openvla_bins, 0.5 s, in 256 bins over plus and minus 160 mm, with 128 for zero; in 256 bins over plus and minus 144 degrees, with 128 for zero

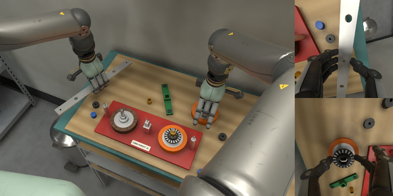R 218 28 908, 3 57 82, -37 77 -52, 53, tips 0 -37 145, 23 79 145, 0 33 147, -23 81 144. L -203 -54 987, 3 59 81, -71 -56 43, 26, tips 0 23 145, 23 -20 147, 0 -20 146, -23 -20 146. Base. Camera 838, -4 -58 -82

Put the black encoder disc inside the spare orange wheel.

128 129 130 128 128 128 77 128 128 128 128 128 128 128 128 128 128 128 128 128 128 128 128 128 128 23 128 128 128 128 128 128 128 128 128 128 128 128 128 128 128
